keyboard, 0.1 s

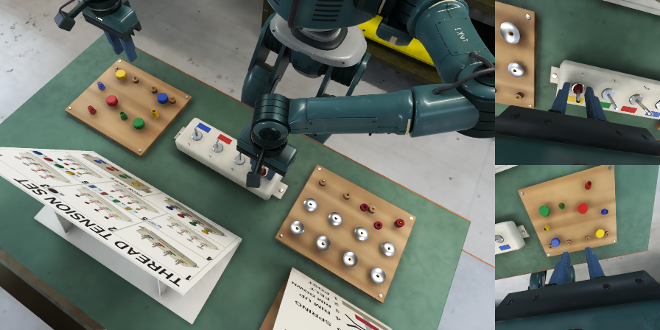R -265 557 553, 0 100 0, -85 0 52, 30. L 52 647 301, 0 100 1, -85 0 53, 29. Base. Camera 706, 2 90 44, 100 -3 0

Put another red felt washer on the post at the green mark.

L> d4 r14 s2
